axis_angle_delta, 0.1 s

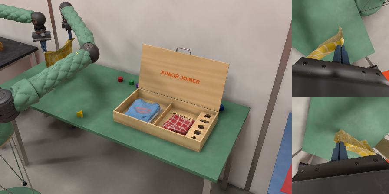R 873 82 338, 0 0 -100, -72 -70 0, 2. L 636 85 336, 0 0 -100, -70 71 0, 2. Base. Camera -532 -1412 1172, 70 43 -56, 52 -85 0

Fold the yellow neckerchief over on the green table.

right position: 0.0 -2.0 -0.1; rotation: 0.97 0.20 -0.15 0.1; gripper: 0.4
left position: -0.1 -2.1 0.0; rotation: 0.98 0.14 -0.12 0.1; gripper: 0.4
